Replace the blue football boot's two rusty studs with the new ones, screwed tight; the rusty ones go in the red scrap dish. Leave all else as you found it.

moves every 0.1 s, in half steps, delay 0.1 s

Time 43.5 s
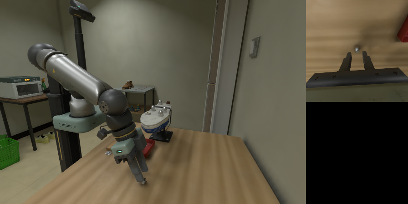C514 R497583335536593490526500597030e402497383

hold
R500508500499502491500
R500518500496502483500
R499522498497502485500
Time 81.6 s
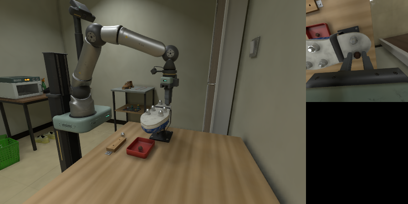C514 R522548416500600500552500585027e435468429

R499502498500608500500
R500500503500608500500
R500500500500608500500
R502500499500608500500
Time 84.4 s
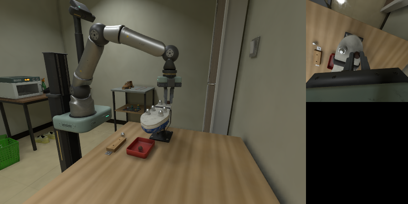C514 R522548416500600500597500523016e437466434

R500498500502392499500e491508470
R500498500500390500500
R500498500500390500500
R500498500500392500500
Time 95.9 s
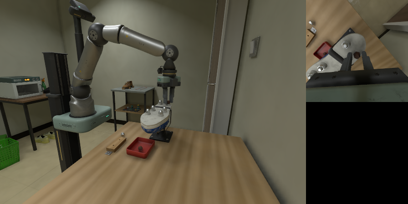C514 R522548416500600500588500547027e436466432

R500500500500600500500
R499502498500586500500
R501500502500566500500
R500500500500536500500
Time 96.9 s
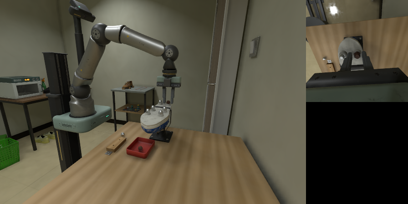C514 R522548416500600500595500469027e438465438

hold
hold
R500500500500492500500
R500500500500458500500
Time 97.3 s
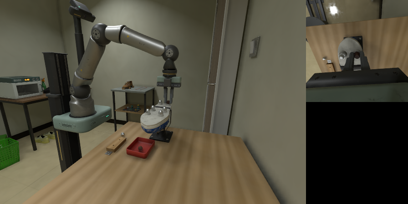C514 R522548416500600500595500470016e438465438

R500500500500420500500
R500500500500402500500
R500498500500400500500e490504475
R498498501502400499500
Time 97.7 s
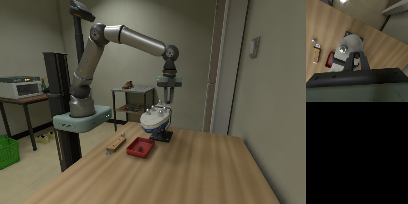C514 R522548416499600500596501529016e437466435

R498498501502400499500
R498498501500400500500
R498498501500398500500
R498496501502398499500e492510471
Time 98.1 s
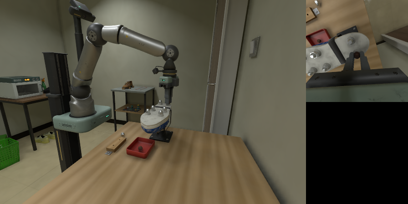C514 R522548416500600500548500588016e436467430

R498496501500400500500
R498496501500400500500
R497496500501400502500
R497496500501400502500e495514469
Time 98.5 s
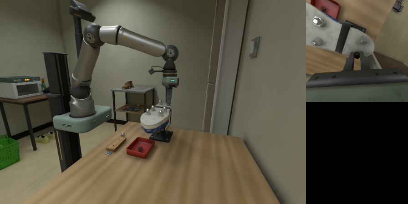C514 R522548416500600500474500597016e434469424

R497494500500400500500
R499494498502400499500
R499494498500400500500
R499494498500398500500
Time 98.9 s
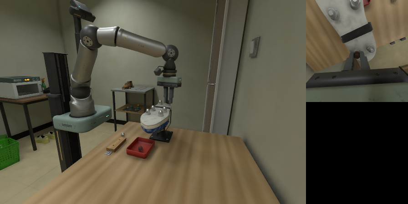C514 R522548416500600500414500552016e433472418

R499494498500402500500e498522472
R499494498500416500500
R501500502500436500500
R500500503500464500500
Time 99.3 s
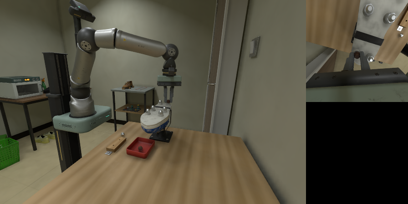C514 R522547416500600500401500486016e432476413

hold
hold
R493472497497510500500
R480446492495522496500
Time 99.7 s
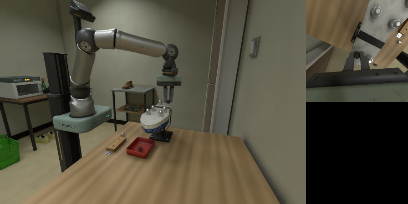C514 R522546416500600500403500477016e432477412

R449452482491544491500
R424476472488564486500e410428536
R419488472488574484500e408428550
R423492474489574481500e419434569
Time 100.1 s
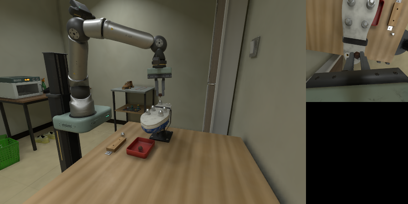C514 R510538412507599491401508515016e419465418

R430492473489574478500e428442582
R432492477491574477500
R434492476493572473500
R436494474494570470500
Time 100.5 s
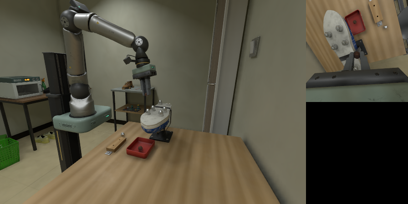C514 R494536406515596477427526564016e403452436

R437500473497570468500
R444512469499568467500
R466536463500566466500
R489558456500562466500
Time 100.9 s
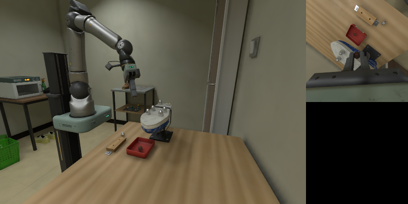C514 R481538400524590464478541589016e396446459

R507576454501554467500e522510441
R516582457503544469500e543514436
R523592457503532476500e561520437
R525600456e575532433
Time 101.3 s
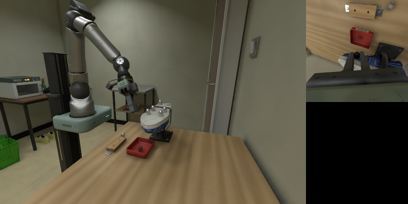C514 R483555390529585456522539589016e400448448

R524594458499504498500e574538435
R522574465
R514548478
R508522490
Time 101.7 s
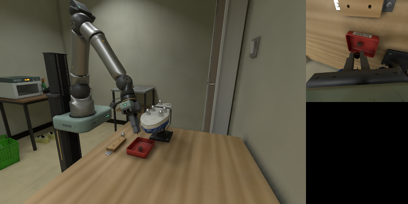C514 R487573382530584455527538588016e415455435

hold
hold
R505520507
R508540514
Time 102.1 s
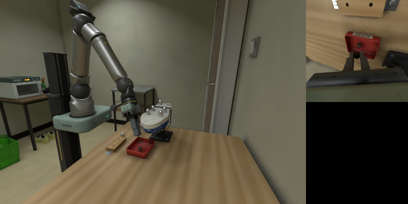C514 R488575381530584454527539588016e417457433

R508542514
R503534508
R502528503
R500522500
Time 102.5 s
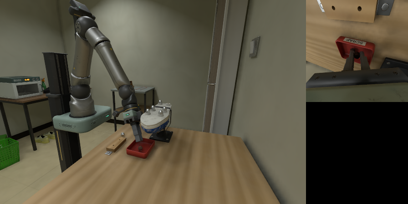C514 R489584384530584454527539588016e423460431

R500510500
R500502500500500500514
hold
hold
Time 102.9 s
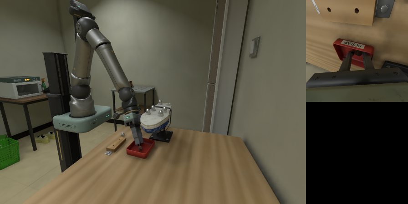C514 R489586384530584454527539588030e425462429

hold
hold
hold
R500476500
R498452501503502500500
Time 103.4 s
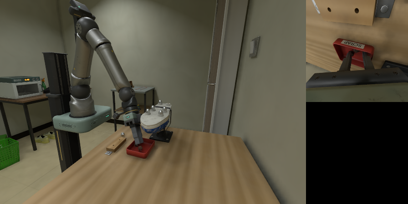C514 R489586384530584454526539588030e425462429

R490456507508506504500e466478514
R483476514517510510500
R478486521522510511500
R474490528528514515500
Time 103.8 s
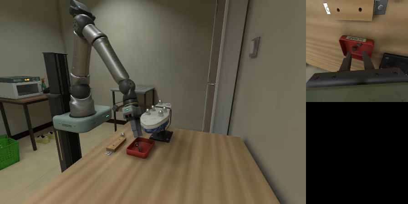C514 R487578385525588459529534589030e418458432

R458502542540524526500
R450514555550530536500
R447516560552532539500
R447514560550532543500
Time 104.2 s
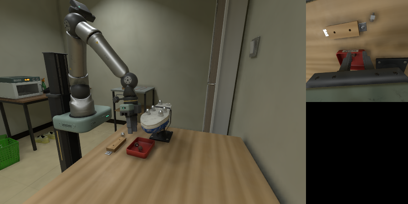C514 R479577394503598483540514591030e413459424

R445512558547532545500
R452514553541530544500
R462520539530522535500
R477522523517514525500
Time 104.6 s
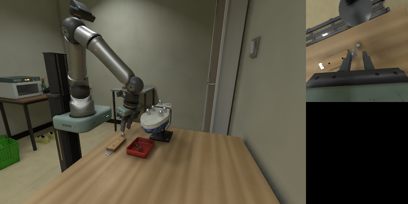C514 R468580407472594520559500581030e417467414

R490512510
R497504502502502503500
R498500501501500502500
hold
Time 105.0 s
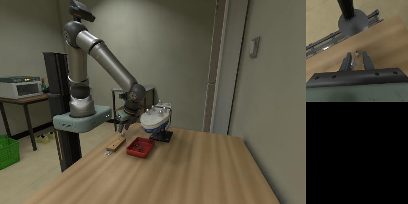C514 R465583410464588530564500577030e420471410

hold
R499516498
R499532498500502500500e506518481
R500534500
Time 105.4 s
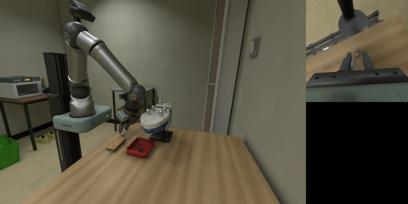C514 R465584410464588530564500577030e421472409

R500524500
R500512500
hold
R499502498500500500470
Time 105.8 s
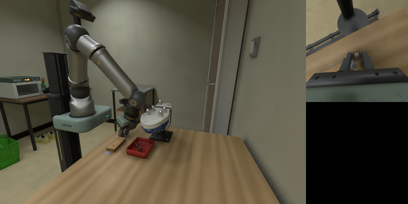C514 R465589410464588531564500577030e423475406

hold
R500502500
hold
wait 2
R500466500
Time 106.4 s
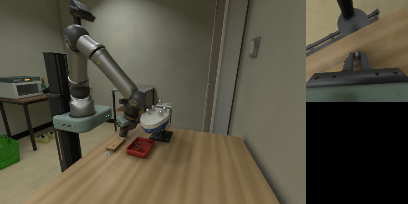C514 R465589409464588531564500577019e423475406

R501428502
R501400502
R504388499499500498500e461452545
R507382500493502493500
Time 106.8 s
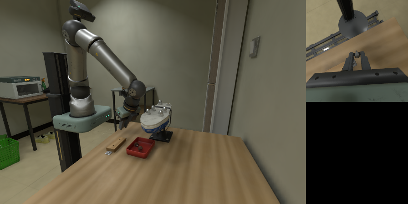C514 R465576410464588530564500577019e418468412

R512382499485502486500
R520384498472502474500
R531392495461502462500
R554416501452504453500
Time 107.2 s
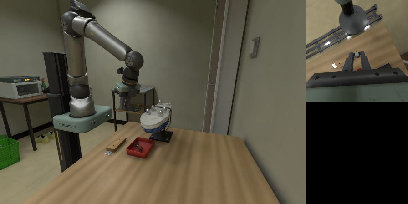C514 R468550409476595519565502576019e407455430

R581444504449504448500
R598476507448504446500
R603498508448504446500
R592504509458502454500
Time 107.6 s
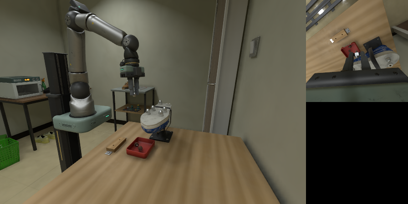C514 R484537410512597481569505572019e399447454

R574502511468500461500
R566504510471502466500
R567506512473502468500
R570506512473502468500e544508493
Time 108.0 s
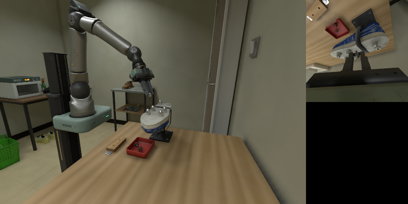C514 R501537412539580455572504570019e401447456

R571506514473500468500e554512494
R571506514472500471500
R560514509477502474500
R547518508482500478500
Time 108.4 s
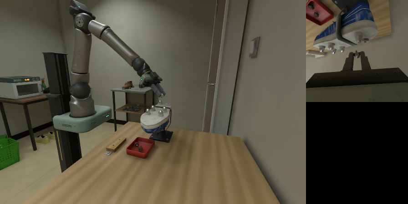C514 R517538414555559440573502569019e412450453

R525512504491500487500
R507504503497500495500
hold
hold
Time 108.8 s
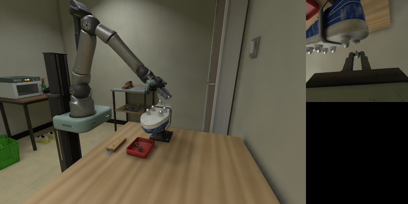C514 R523541416560548436573500568019e420453450

R499514498
R500526500
R500528500
R500522500
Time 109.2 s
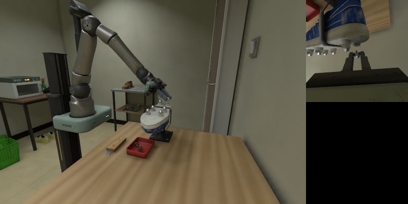C514 R523544416560548436573500568019e422454449

R500512500
hold
hold
R500500500500500500512
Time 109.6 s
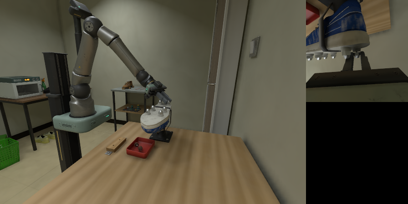C514 R523547416560547436573500568018e424455448

hold
hold
hold
R500496500500496510500
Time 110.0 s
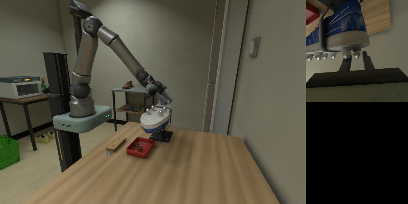C514 R523547416560547436573500568030e424455448

R498486501497488527500
R496480501496480539500
R497482502498474546500
R500484503499472547500
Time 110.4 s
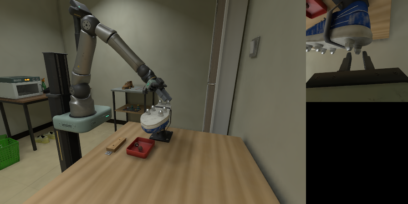C514 R522544416555559441563516576030e420453450

R500488503500468549500
R498490504500464549500e494504470
R498498501503460549500
R499508498506454550500
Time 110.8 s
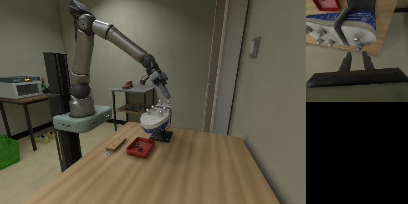C514 R522541416543577454533534588030e417452448

R500514500507448549500
R500514500509446547500
R500514500512446545500
R500514500516444543500e536548426
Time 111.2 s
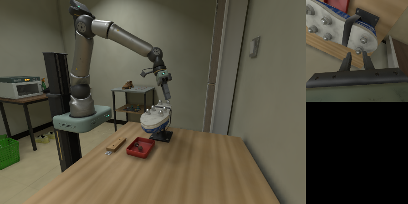C514 R522543416526593473485531594030e421457435

R502514499518442539500
R500514497520444535500
R500512500518452526500
R500512500514466517500
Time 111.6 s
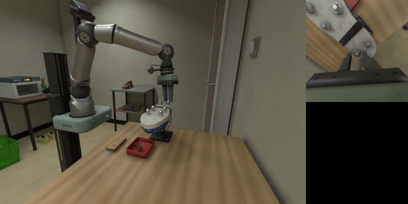C514 R522546416506600494442508581030e429469421

R500510500510480510500
hold
R498500501500498500500
hold
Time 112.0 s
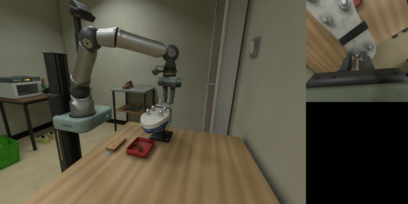C514 R522548416500600500432499573030e433474416

R500500500500500500470
hold
hold
hold
hold
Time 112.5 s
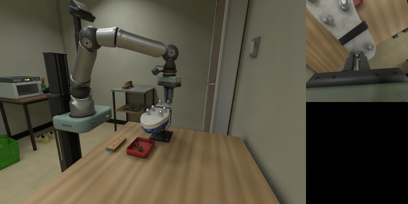C514 R522548416500600500431500573016e433474416

R500500500500528500500
R500502500500572500500
R500502500500598500500e503486522
R500502500500604500500
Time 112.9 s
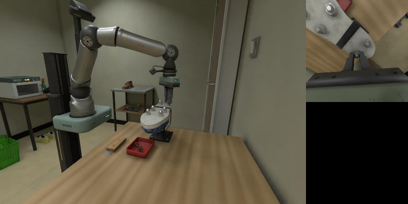C514 R522548416500600500461500592016e433472418

R500502500500604500500
R500502500498604501500
R500502500498604501500e506492523
R500502500500604500500
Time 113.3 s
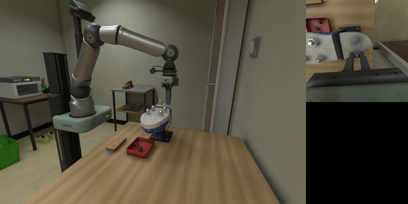C514 R522548416500600500538500592016e434469425

R500502500500604500500
R500502500500606500500
R500502500500606500500
R500502500500604500500
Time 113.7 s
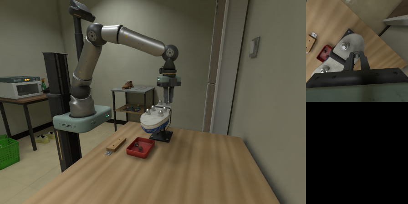C514 R522548416500600500593500536016e435467430

R500502500500604500500e505496518
R499502498501604502500
R499502498500604500500
R499502498498604501500
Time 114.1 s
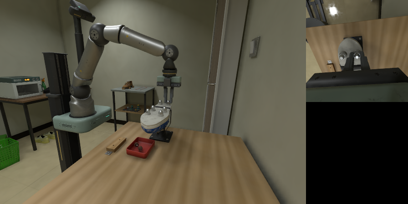C514 R522548416500600501591500459016e437466435

R499502498500606500500
R499502498500604500500
R499502498500594503500e506498513
R499502498500576503500
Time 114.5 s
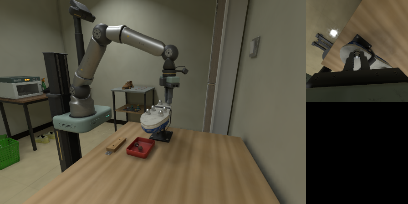C514 R522548416500600500535500406016e438465440

R500502500500548500500
R500502500500520500500
hold
hold
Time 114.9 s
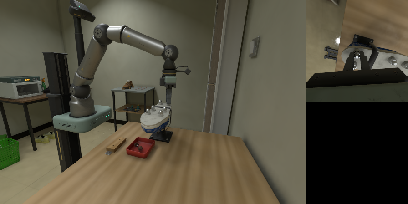C514 R522548416500600500506500400016e439465442

R499502498500496500511
R499502498500486500500
R500500500500448500500
R501500502500410500500
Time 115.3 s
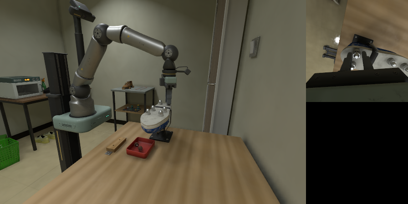C514 R522548416500600500515500401027e439465441

R500500500500394500500
R500500500500392500500
R500500500500392500500e492506474
R500500500500392500500
